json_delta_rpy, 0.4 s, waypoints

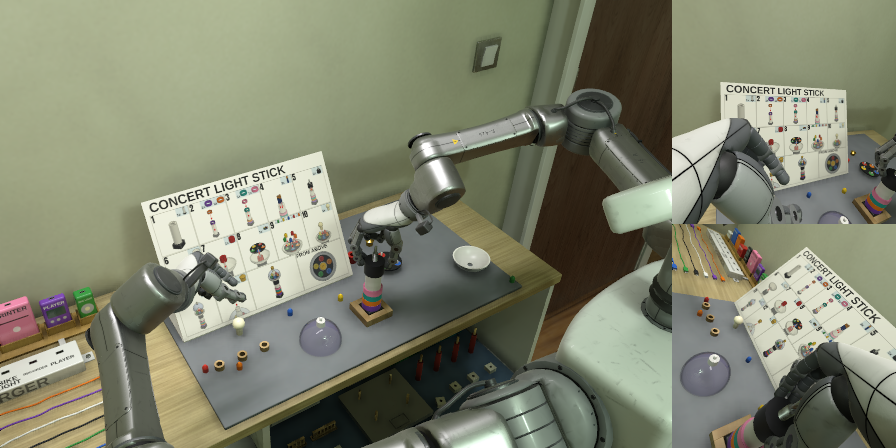R 606 -1 156, 0 1 -100, 84 54 0, 38, tips 14 23 134, 25 78 135, 7 77 135, -11 43 71. L 609 322 246, -11 -69 -71, -99 16 0, 13, tips 15 -30 134, 16 -71 135, 7 -47 80, -11 -43 71. Base. Camera -137 686 986, 64 -50 -59, -60 -80 3

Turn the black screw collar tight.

{"right": {"position": {"x": 0.1, "y": 1.2, "z": -0.6}, "rotation": {"roll": -0.4, "pitch": 0.2, "yaw": -33.3}, "grip": 0.20, "thumb": {"thumb_x": 1.0, "thumb_y": 12.3, "thumb_z": -2.8}, "index": {"index_x": -0.2, "index_y": -5.9, "index_z": -1.3}, "middle": {"middle_x": 0.1, "middle_y": -5.8, "middle_z": -2.1}, "ring": {"ring_x": 0.0, "ring_y": 0.5, "ring_z": -2.5}}, "left": {"position": {"x": 0.1, "y": 0.2, "z": -0.2}, "grip": 0.12, "thumb": {"thumb_x": -0.1, "thumb_y": 0.4, "thumb_z": 0.0}, "index": {"index_x": 0.0, "index_y": 0.7, "index_z": -0.1}, "middle": {"middle_x": -0.2, "middle_y": -0.2, "middle_z": 0.0}, "ring": {"ring_x": 0.1, "ring_y": 0.0, "ring_z": -0.4}}}
